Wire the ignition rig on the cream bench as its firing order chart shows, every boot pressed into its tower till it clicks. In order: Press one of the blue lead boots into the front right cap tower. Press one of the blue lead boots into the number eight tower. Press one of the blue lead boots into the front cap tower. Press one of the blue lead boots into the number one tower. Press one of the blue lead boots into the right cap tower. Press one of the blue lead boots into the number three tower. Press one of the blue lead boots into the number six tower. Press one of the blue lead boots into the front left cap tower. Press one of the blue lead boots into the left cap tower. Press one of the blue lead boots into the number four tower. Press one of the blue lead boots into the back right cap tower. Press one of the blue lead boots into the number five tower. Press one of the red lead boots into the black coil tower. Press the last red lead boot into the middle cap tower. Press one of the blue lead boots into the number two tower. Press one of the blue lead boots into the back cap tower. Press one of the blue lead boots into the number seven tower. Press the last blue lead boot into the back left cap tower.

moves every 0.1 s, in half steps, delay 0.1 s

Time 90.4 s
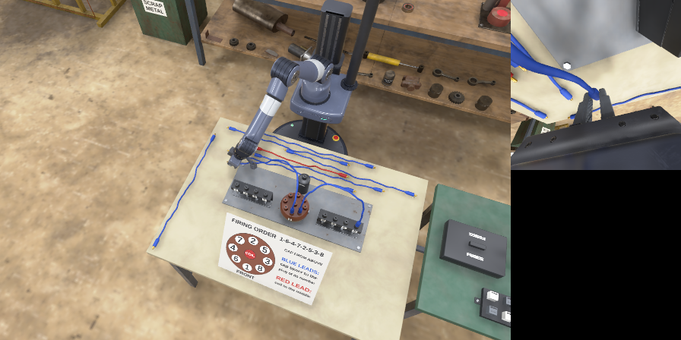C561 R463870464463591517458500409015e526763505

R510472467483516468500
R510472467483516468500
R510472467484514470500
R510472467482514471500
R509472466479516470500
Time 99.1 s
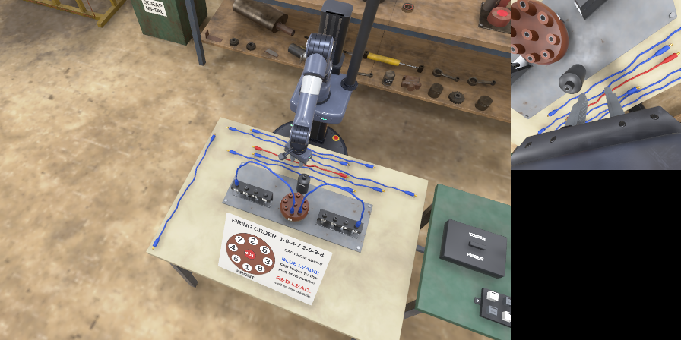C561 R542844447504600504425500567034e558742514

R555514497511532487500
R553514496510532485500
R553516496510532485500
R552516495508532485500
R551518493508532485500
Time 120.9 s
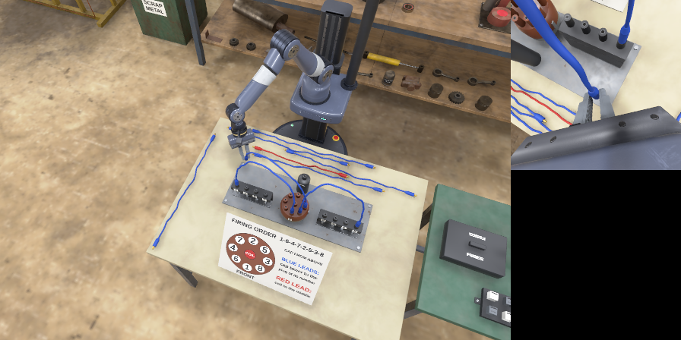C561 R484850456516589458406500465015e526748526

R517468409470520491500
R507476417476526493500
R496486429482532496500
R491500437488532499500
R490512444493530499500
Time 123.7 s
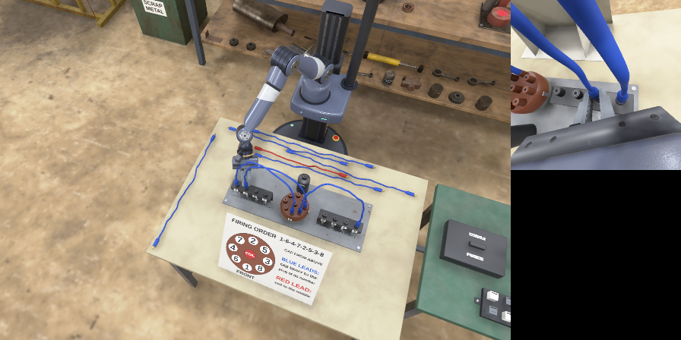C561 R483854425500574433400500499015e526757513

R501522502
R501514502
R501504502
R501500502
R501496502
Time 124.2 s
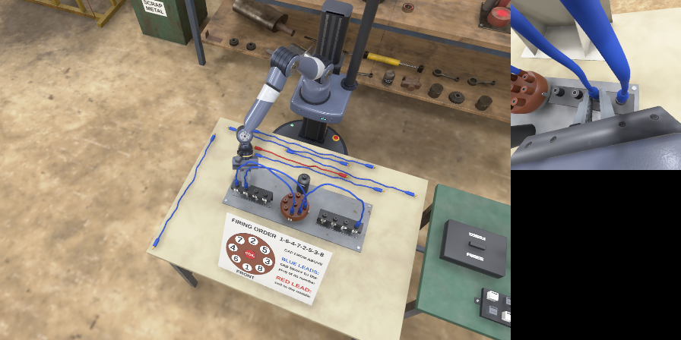C561 R483855425500574433400500499015e526757513

hold
hold
R501496502500500500512
hold
R501498502
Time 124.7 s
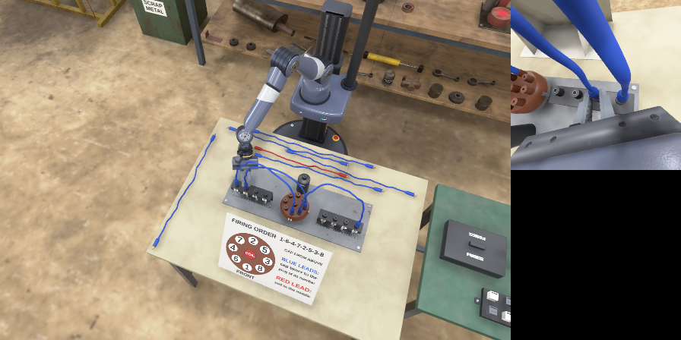C561 R483855425501575434400500499017e526757513

hold
R500494509
R499484519
R499472532
R501458543
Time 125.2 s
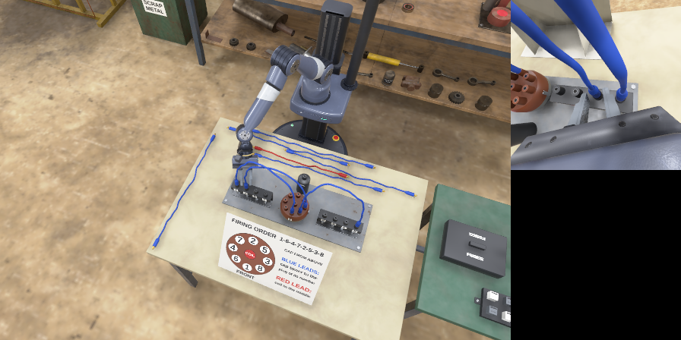C561 R483853427500575434400500499027e526755514

R506448549503504501507
R519442551511508499500
R533454544520514498500
R545478528526518497500
R554496516529522498500
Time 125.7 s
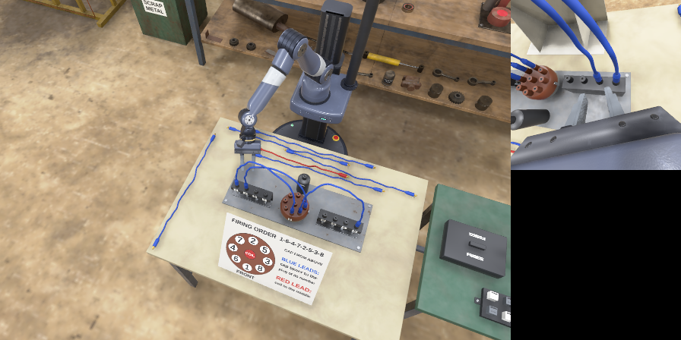C561 R487841439497579439400500505034e535744524

R558504510530524497500
R563506507529524495500
R566504505527524495500
R575504505526526493500
R582504504523528492500
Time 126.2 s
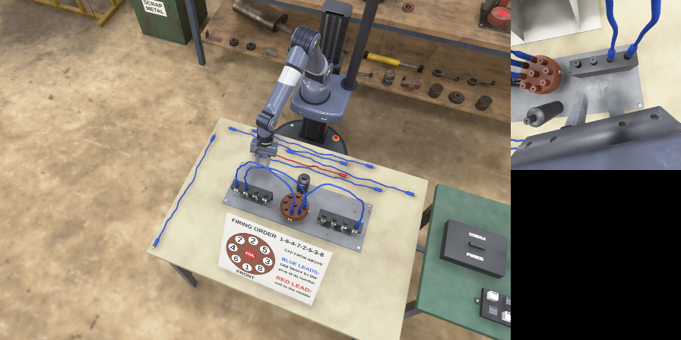C561 R503842441490593464404500527034e546740522

R588502502522528490500
R592502502522528490500
R598504499521530489500
R602504499518530488500
R604502498517530486500
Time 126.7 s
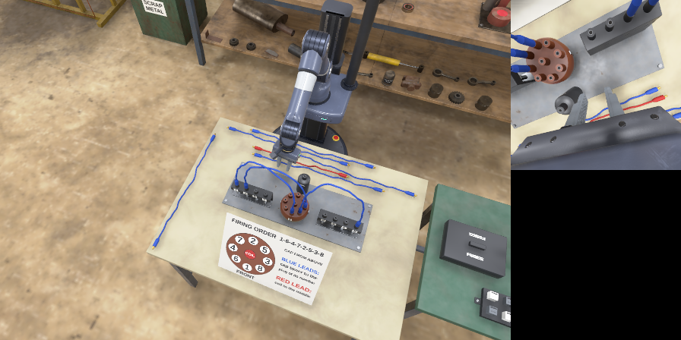C561 R527843441491599486414500551034e555741517

R606502497517532486500
R607504496517532486500
R607506496516530484500
R605508496514530483500
R606510495513530482500
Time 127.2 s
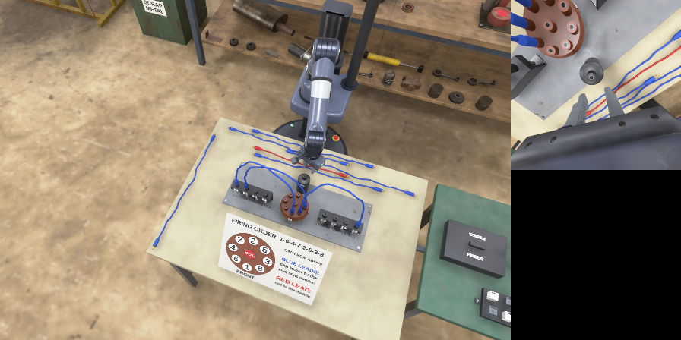C561 R556844439502600503432499573034e564744510

R606510495511530483500
R604512494510530481500
R604514494509532479500
R604516494509532479500
R605516493507530480500
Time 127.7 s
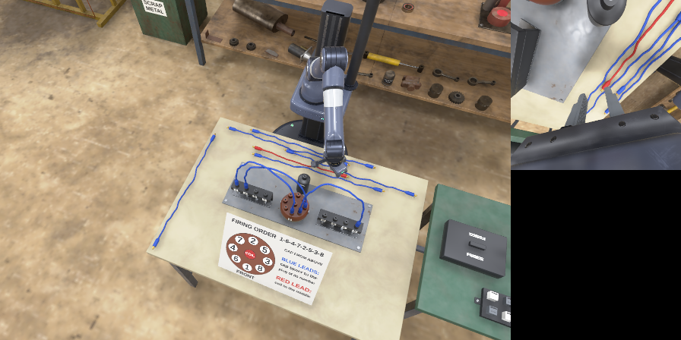C561 R585847437521597511456500590034e571749504

R603520492506530478500
R603522492505532477500
R602522490504530478500
R600520491502530478500
R600520491502530478500
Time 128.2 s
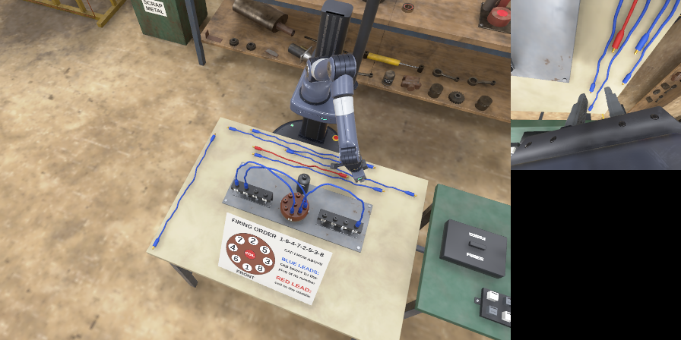C561 R613853434542591508483500598034e579754499

R597518490499532478500
R595518491497532479500
R592516493497530479500
R592514493497530477500
R589510493494530476500
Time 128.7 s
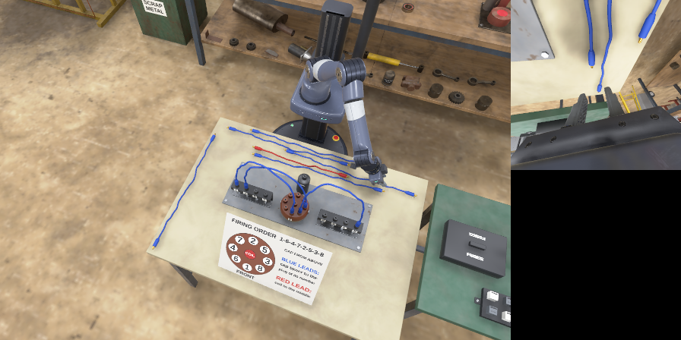C561 R641859431559581494511499599034e589757497

R583504494492530477500
R575514496491530480500
R564534497493526483500
R546548498493520488500
R522550499
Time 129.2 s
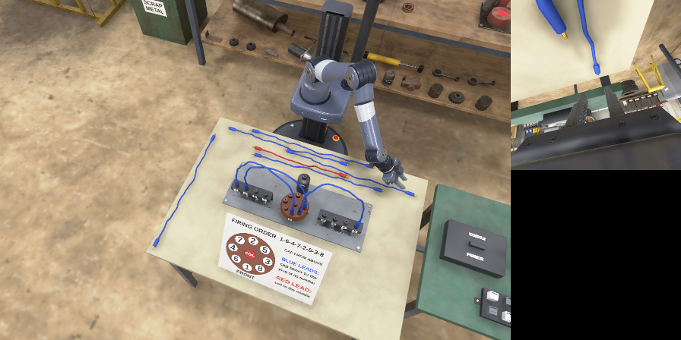C561 R663863429569567474536499593034e599762497

R504536500496504497500
R498514501499502498500
hold
R498498501
hold
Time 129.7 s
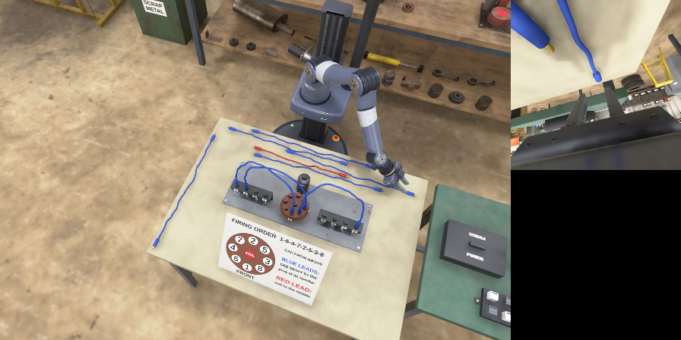C561 R666871429570564469541500591034e603767494

R513508500
R537524496
R547536495500498500500
R540538494
R528534496
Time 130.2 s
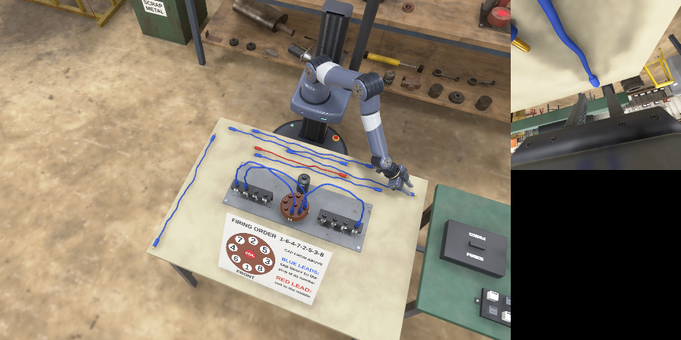C561 R674877427570564470540500592034e607773493

R514528497
R506520499
R502512499
hold
hold
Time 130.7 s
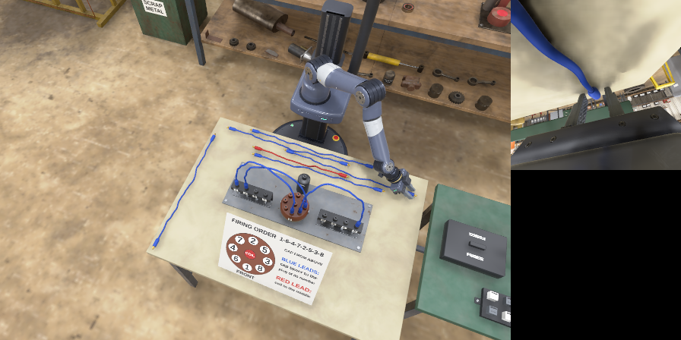C561 R677883426570564469540500592034e610779491

hold
R499498503498500501466
hold
hold
R498498501
hold
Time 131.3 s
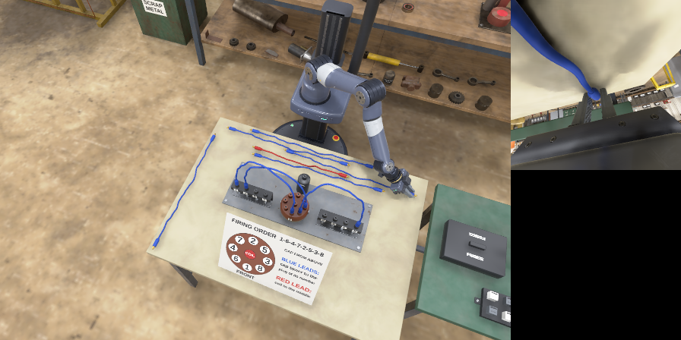C561 R677883426570564469540501592016e611779491

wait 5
R496498502
hold
R496498502
hold
hold
R500478500501498502500
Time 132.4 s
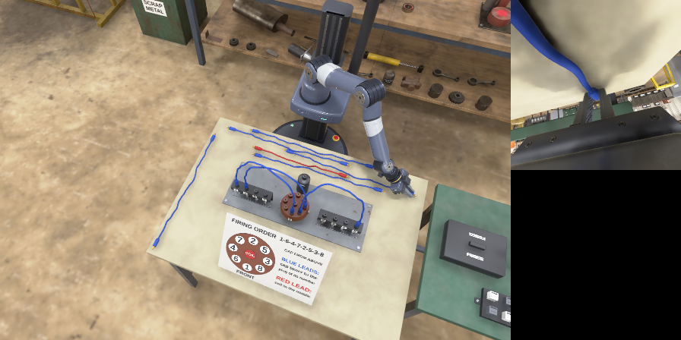C561 R677883426570564469540501592015e610779491

R502456499502496504500
R512440496505488509500
R519436494506480515500
R523442492507474521500
R525448491507472526500
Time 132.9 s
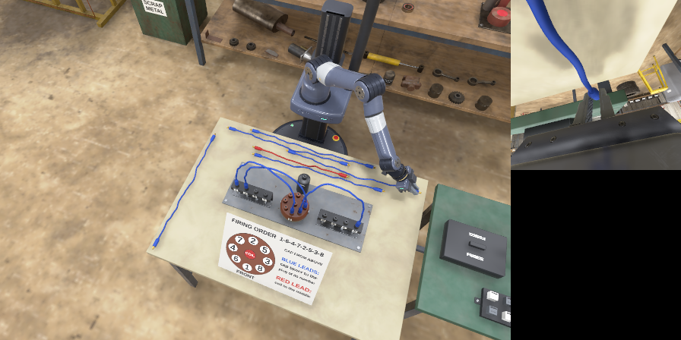C561 R679873425568570477532500595015e609774493

R519456490505472527500
R515458490503474526500
R507458487501474527500
R498460488502472529500
R479466486501474527500
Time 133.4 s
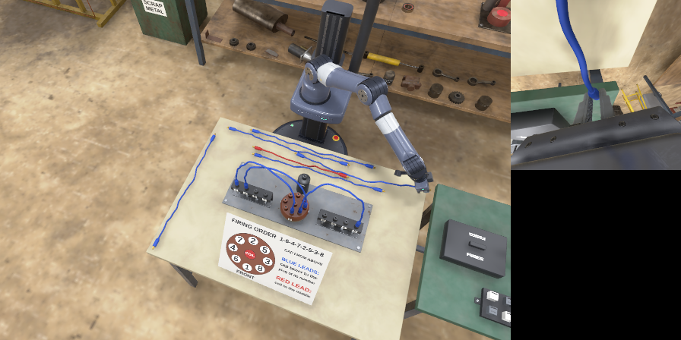C561 R684860422552585496507501600015e613779492

R462470484499474528500
R438474482497474529500
R416478480496474530500
R402482478493476529500
R397486478493478529500
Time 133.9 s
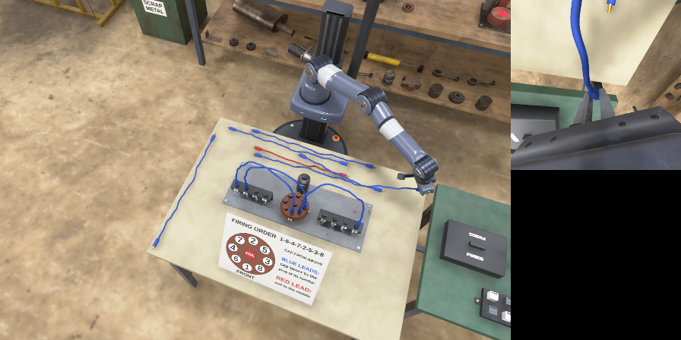C561 R671853417527596504483500599015e613789488

R398484476492478532500
R396484472490480533500
R396486472489480531500
R399486473487480530500
R398484471485480531500
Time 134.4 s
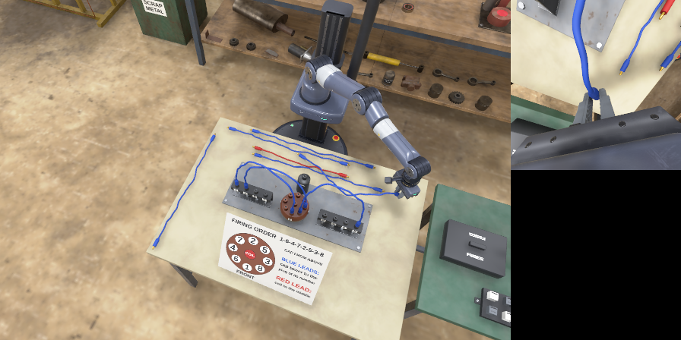C561 R644849410499600499464500593015e608785486

R401484472485480531500
R401486469484480529500
R402486467484480529500
R406486465481480528500
R413488461480478527500
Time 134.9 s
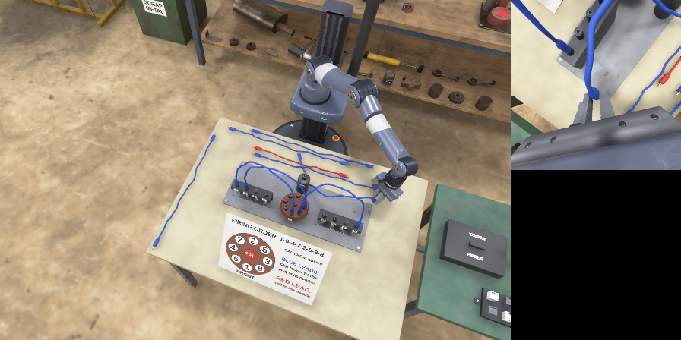C561 R616846401473595484448500585015e601776488

R418488454478478526500
R424492448479480525500
R431500444480480522500
R441512446483482518500
R458520461488488511500
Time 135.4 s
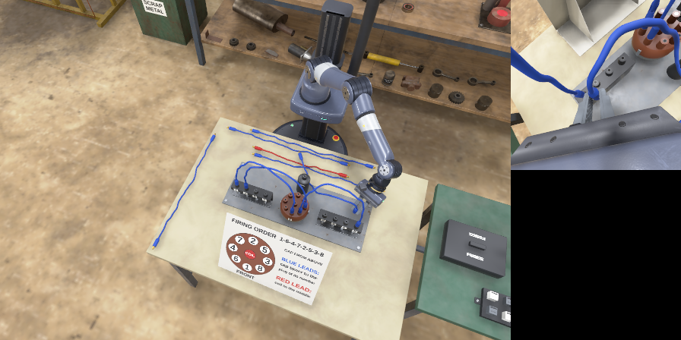C561 R595844388457582461433500574015e595772488

R477522478
R492514493
R497502499498500501500
R499498503
hold
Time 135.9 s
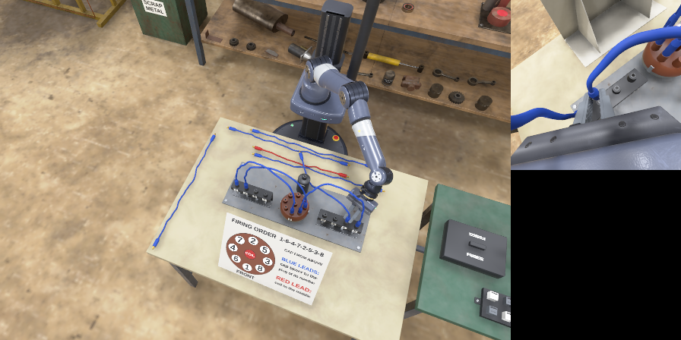C561 R589848382455577455429500570015e593776485

hold
hold
hold
R500498504
hold
hold
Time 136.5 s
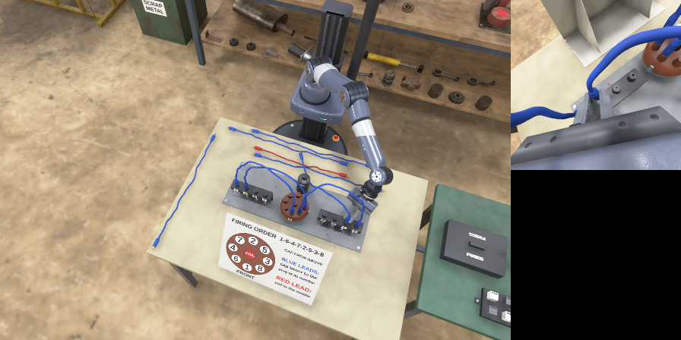C561 R589849382455577455429500570015e593776485

hold
R502504508
R504510512
R503512510
R500512504
R499512503
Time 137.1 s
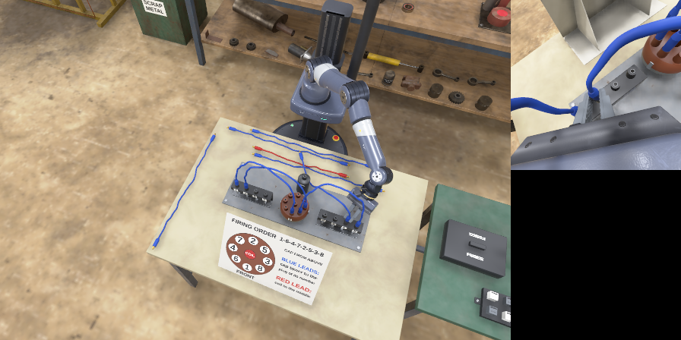C561 R590851383455577454429500570015e594775486

R499510503
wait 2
R499502503
hold
R499504503
R499512503
R499522503
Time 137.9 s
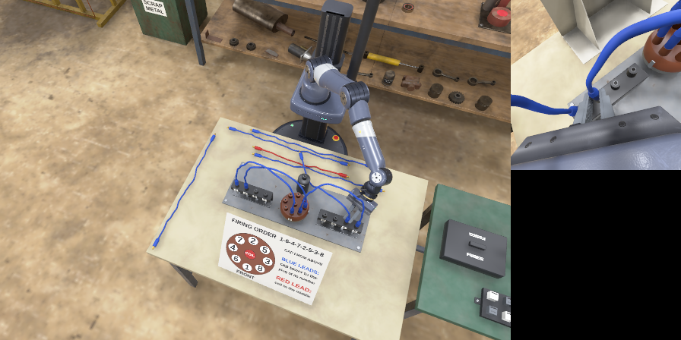C561 R590853383455576454429500570015e594777485

R499526503
R499528503
R499528503
hold
R499512503
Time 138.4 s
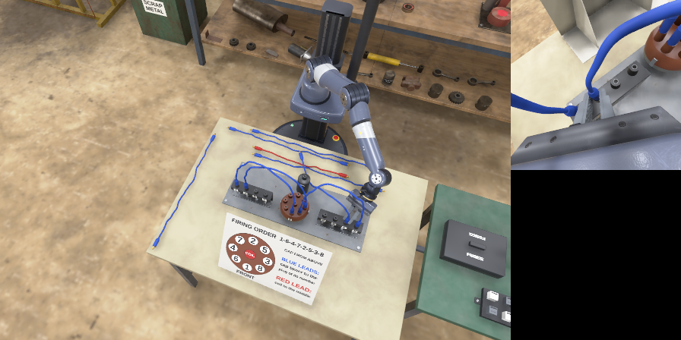C561 R590855383454575453429500571015e594778485

R499502503
R499498503
R499496503
hold
R499494503
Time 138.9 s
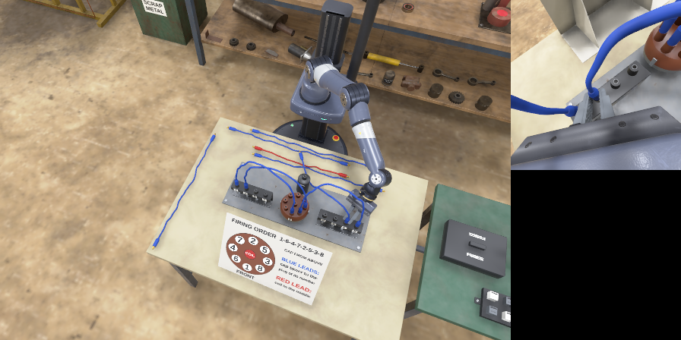C561 R590855383454576454429500570015e594778485

hold
hold
R499496503499500498512
hold
R499498503500500500500
hold
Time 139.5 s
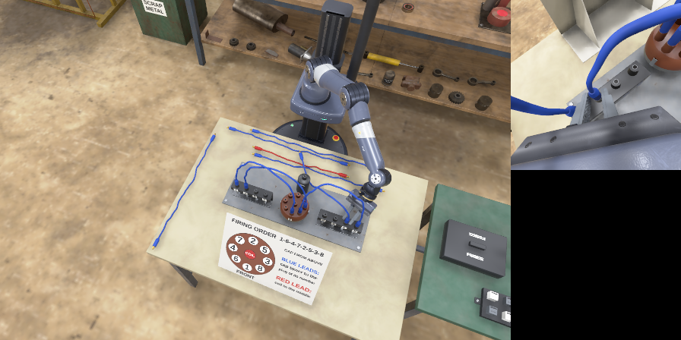C561 R590855383455577454429501570027e594777485

R501494506
R509484513
R520472524
R526460531
R527448545502498499507
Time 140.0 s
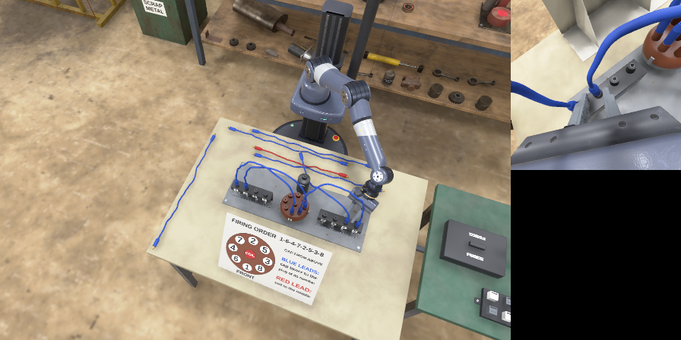C561 R592852385455577454429500570027e595774487

R523446558506494494500
R509458570512488489500
R487486577517482486500
R472510579523480483500
R467518577524478482500
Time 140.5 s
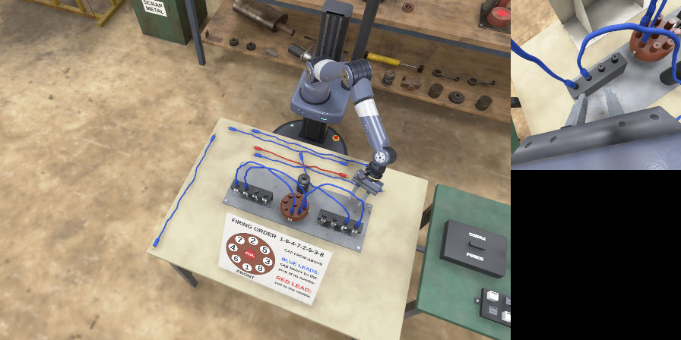C561 R596842401464583457423500564034e592757499

R465520578524478482500
R464520576524478485500
R462520577525478487500
R463520579527478487500
R462520580527478487500
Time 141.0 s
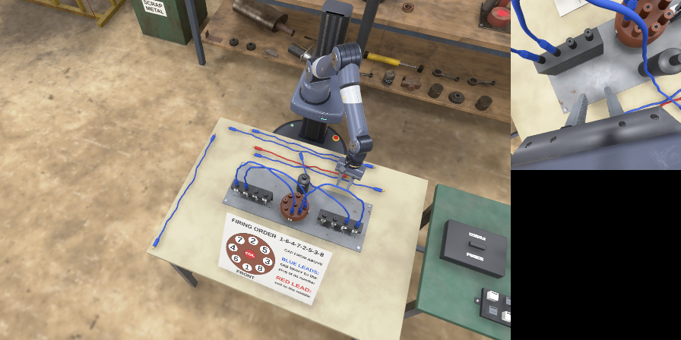C561 R587848421485595471411500546034e582746508

R460520577528478489500
R457520576527478490500
R455524577529478491500
R454522570528478494500
R453520564528476494500
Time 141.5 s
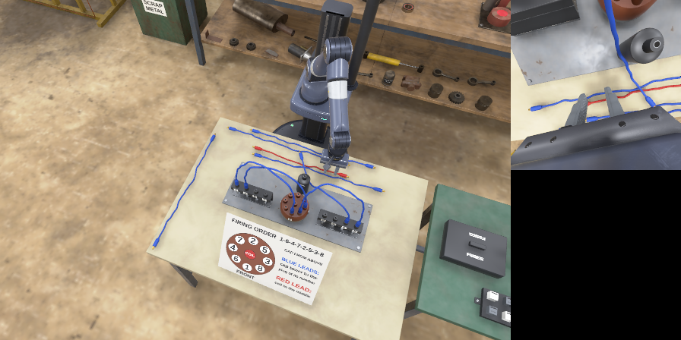C561 R575855444500600497403500525034e572743511

R455516559529478495500
R458510552529478498500
R461506546529478498500
R461504542530478500500
R461504537530478500500
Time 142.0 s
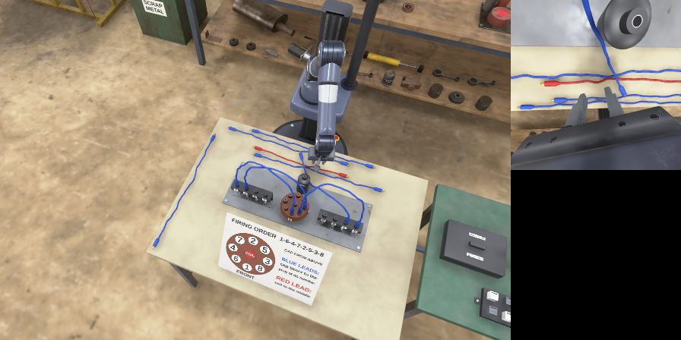C561 R564858458501597524400500504034e567746507

R463506536530478502500
R464516535529480503500
R467534532525480505500
R475544525520484503500
R487546514511492503500
